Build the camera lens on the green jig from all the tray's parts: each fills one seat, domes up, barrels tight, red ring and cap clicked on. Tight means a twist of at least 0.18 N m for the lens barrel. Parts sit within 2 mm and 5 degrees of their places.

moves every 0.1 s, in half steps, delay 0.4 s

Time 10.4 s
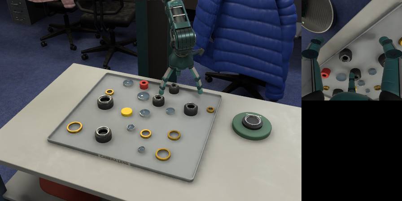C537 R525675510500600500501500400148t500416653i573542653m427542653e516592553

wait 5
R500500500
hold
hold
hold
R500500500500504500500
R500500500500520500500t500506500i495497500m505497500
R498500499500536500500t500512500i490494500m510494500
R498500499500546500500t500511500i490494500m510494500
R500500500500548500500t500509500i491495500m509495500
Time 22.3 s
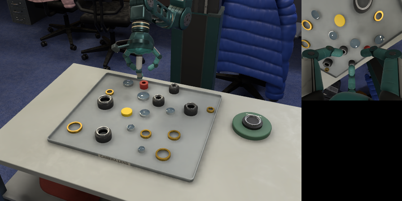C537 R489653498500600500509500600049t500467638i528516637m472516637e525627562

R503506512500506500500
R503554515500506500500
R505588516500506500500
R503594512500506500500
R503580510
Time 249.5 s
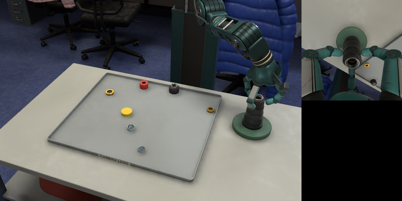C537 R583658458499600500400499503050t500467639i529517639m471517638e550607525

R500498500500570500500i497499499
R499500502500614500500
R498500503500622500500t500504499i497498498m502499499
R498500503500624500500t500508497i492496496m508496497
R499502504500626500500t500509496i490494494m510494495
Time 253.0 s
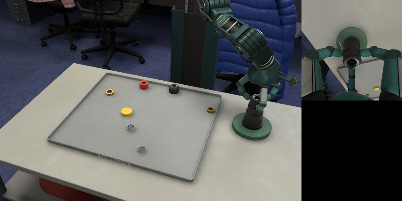C537 R583658458500600500412500453045t500470637i527516637m473516637e551599516

R499500504498624499500t500508498i494496497m507496497
R499500504500626500500t500511496i489493494m512493494
R500502503500626500500t500505498i493496497m506496497
R499502504500624500500t500499500i499500500m499500500
R499500504497578500500t500498500i501501500m498501500
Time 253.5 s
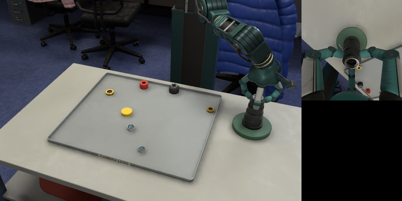C537 R583658458500600501400500497041t500472637i525514637m474515637e550603519

R500500503499486502500t500497500i502501500m497502500
R500502503500410503500t500498499i502501499m497502501
R500502497500380500500t500497500i502501500m496502503
R501500496498376499500t500497501i503501501m498501502
R501498496498376499500t500498502i502501502
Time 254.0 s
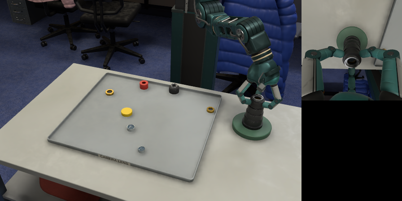C537 R583658458501600500435500576042t500471637i526515637m474515637e551613533

R501498498501376498500t500505499i496498499m504497497
R501498498501382498500m504497498
R501498498501412498500
R500500500500496500500t500501500i497498500
R500500500500576500500t500495502i499500500
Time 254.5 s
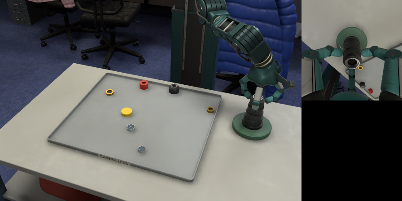C537 R583658458499600499402499479051t500467638i529517638m470517639e550604521

R498500503500616500500t500499500i495497497m507496496
R499498504500626500500t500505497i490494494m512493493
R500500503500626500500t500509495i487493492m514492491
R503500502500626500500i488493493m512493493
R503498502499626502500t500504498i493496496m507496496
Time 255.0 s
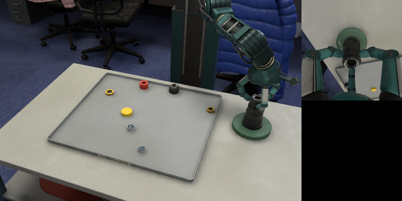C537 R583658458500600500405500468043t500469638i525514637m473516637e552598515

R503498502497614500500t500499501i501500501m500500501
R503496502496572499500t500496502i505503503m495503503
Rt500495502i506503503m494503503
R503500500t500496502i505503503m495503502
Rt500498501i503502501m498501501
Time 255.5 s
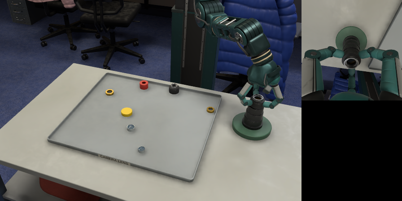C537 R583659458500600502429499571039t500471636i524514635m476514636e550612531

Ri501500500
R498500499500490500500
R499500502500446500500
R497500500502402501500
R498500499500380500500
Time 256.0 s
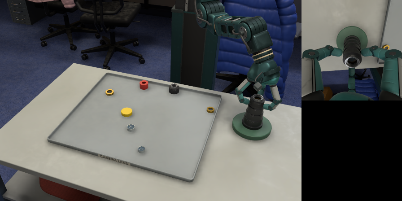C537 R583658459500600500445500584052t500466639i530517639m470517639e552614534

R501498496500376497500t500501500
R501500496501376498500
R500498497501376498500t500504498i497498498m503498498
R501498498501380498500t500505498i495497498m504498498
R503498500501394498500t500504498m504498498
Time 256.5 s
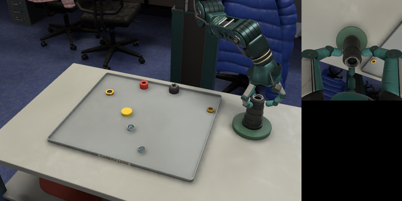C537 R583658459499600500405499530052t500466639i530517639m470517639e550610529

R502498501501468498500i497498499m503498499
R500498500500554500500i498499500m498501500
R499500502500606500500
R499500504500620500500t500497502i499499499m503499498
R499500504500624500500t500501500i494496496m509495495
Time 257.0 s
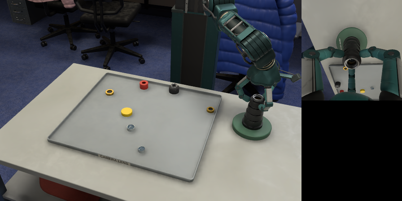C537 R583658458500600500423500436043t500471637i526515637m473516637e553593511

R500502503500626500500t500504499i490494494m512493494
R500502503499626502500t500504498i492495495m508495496
R503500502497622500500t500500499i498499500m502499500
R503498502497554500500t500497500i504502502m496502503
R502500501497458500500t500496501i505503503m495503504
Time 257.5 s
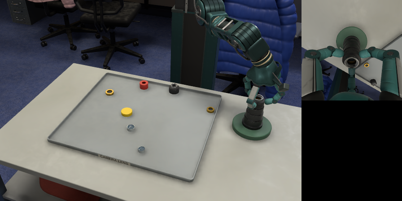C537 R583658458500600501403499525041t500470637i524514636m475514635e550607524

R500502500499396502500i505503502m494503503
R501500496500376500500t500498501m497502501
R499500494500374500500
R501500496501374498500t500501500i499499499m501500499
R501498498501380498500t500506499i495497498m504498498
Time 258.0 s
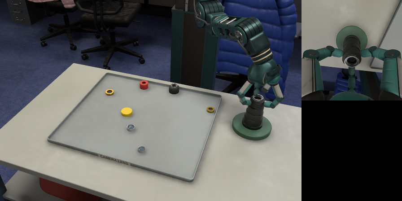C537 R583658459500600500418500558048t500467638i528516638m473516638e550613532

R501496498501384498500t500505498
R500498500501434498500i496498499m504498499
R500498500500520500500i497498499m499501500
R499500502499590502500
R499500504500618500500t500496502i499499499m502499498
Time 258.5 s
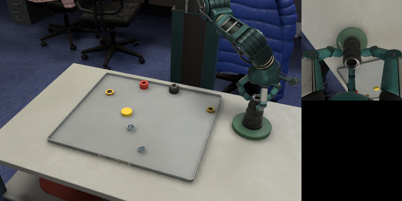C537 R583659458500600500411500454046t500470638i528516637m472516638e551599516

R499500504500624500500t500500501i494497497m508495496
R500502503500626500500t500505499i489494494m513493493
R500500503498626499500t500507497
R503500502497626500500t500503498i495497497m505497498
R504498501497588500500t500498499i502501501m498501502
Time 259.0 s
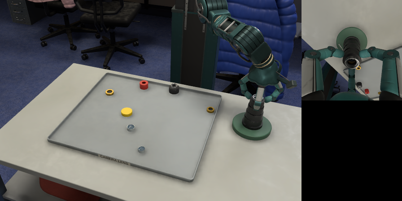C537 R583658458499600500401499483043t500470637i525514637m472516637e551603519

R502498501497498500500t500496500i505503502m494503503
R500500500500416500500t500496501i505503503m494504503
R500502497500380500500t500497502i504502502
R501500493498374499500i502501501m498501501
R501498496498374499500t500500501
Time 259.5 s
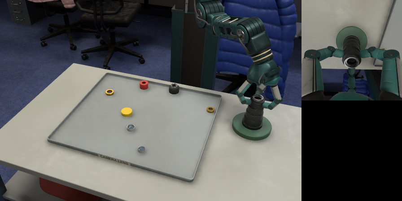C537 R583658459500600501435500576042t500470637i526515637m476514636e551613533

R501498498501378498500t500506498i496498498m504498498
R501498498501382498500i495497498m505497498
R501498498501406498500t500504498
R500498500500486500500m501499499
R500500500500566500500t500497501i499499499m501499499
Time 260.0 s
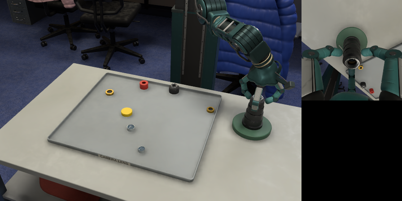C537 R583659458499600499402499481051t500466639i530517639m470517639e550605521

R499500502500610500500t500499501i494497497m506496497
R500498503500622500500t500504499i490494494m511493494
R499500504500624500500t500508496i487492492m515492491
R502500504500626500500t500506497i490494494m511494494
R503500502499626502500t500502499i497498498m503498498
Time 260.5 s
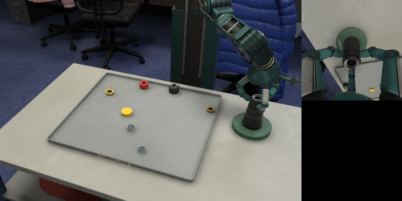C537 R583659458500600500406500465043t500470637i525515637m473515637e552597514

R503498502497614500500t500498501i501501501m498501501
R503498502497534500500t500497501i502501501m498501501
R503500502499442502500t500497500i502501500m497501500
R500502500499390502500t500497500i501501499m497502500
R501500496498376499500t500497502i502501501m497502502
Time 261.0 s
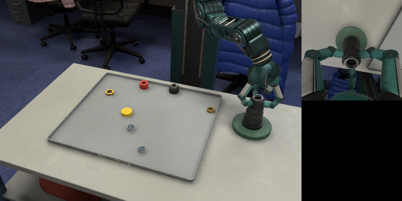C537 R583659458500600501426499568040t500471637i524514636m476514636e550612531

R502500494501374498500
R501498496501376498500t500503499i501500500m502499500
R501498498500380500500t500507498m504498499
R501498498500388500500t500506498
R501498498501450498500t500503499m503498499
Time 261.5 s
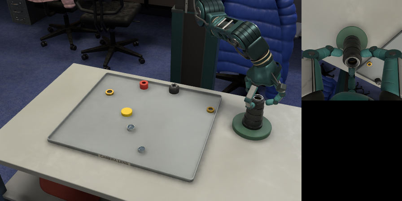C537 R583659459500600500401500513049t500466639i528516637m472516638e550609526

R501498498501538498500m501499499
R497502500500598500500t500501500m498501500
R498500503499618502500t500507498i495497498m503498499
R500500503499624502500t500510496i490494495m508495496
R500500503500626500500t500513494i486492493m513493494
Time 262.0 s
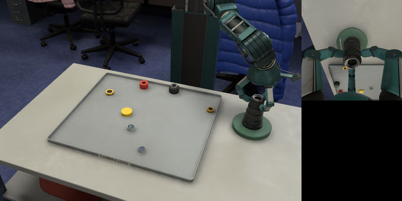C537 R583659458500600500419500441045t500471637i528516637m473515638e553592511

R499500502498626499500t500509495i489494495m510494495
R498500503500626500500t500502498i494497498m504498498
R498498503497598500500t500495500i501501502m497502501
R499498504497550500500t500493501i503502503m495503502
R500500503499514502500t500493501i504502503m495503502
